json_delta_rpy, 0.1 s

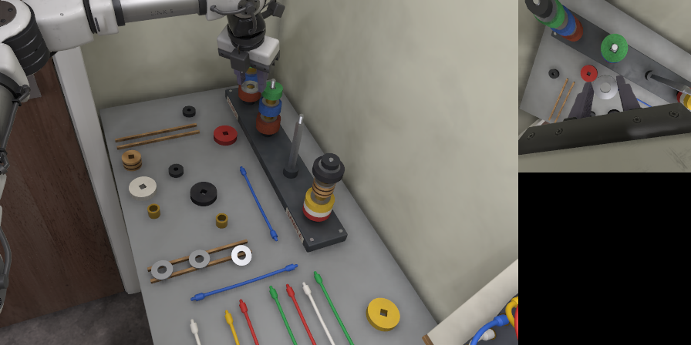R 871 71 1000, 26 4 -97, 18 -98 1, 39. Base. Camera 250 -369 1555, 57 36 -74, 61 -79 8

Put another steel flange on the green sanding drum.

{"arm": {"position": {"x": 7.3, "y": -5.1, "z": 1.6}, "rotation": {"roll": 0.2, "pitch": 0.0, "yaw": -0.9}, "grip": 0.26}}
